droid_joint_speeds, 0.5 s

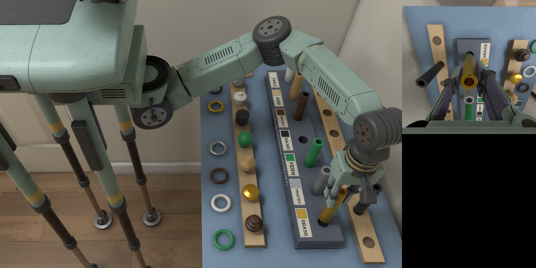R joints -18 113 83 89 67 97 16, 681 -265 174, 0 0 -100, -100 0 0, 26. Torso joints 618. Base. Camera 356 -656 901, 1 62 -78, 100 -1 0

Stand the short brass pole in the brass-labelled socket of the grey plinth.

[0.02, -0.01, 0.01, 0.00, 0.01, -0.01, -0.01, 0.87, 0.000, 0.000, 0.000, 0.000]
